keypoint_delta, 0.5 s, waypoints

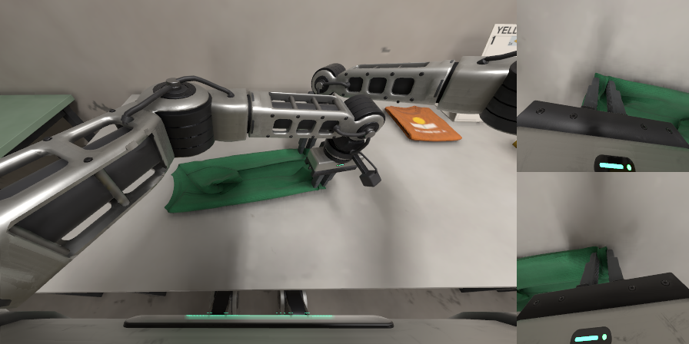R 148 386 402, -6 100 -3, 97 7 22, 16. L 167 385 271, -4 100 5, -97 -3 -22, 15. Base. Head 0 52. Camera 401, 0 78 62, 100 0 0

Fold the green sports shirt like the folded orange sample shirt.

R492503497508501502493500498 L491502498514501504485500498 B500500500 E500500
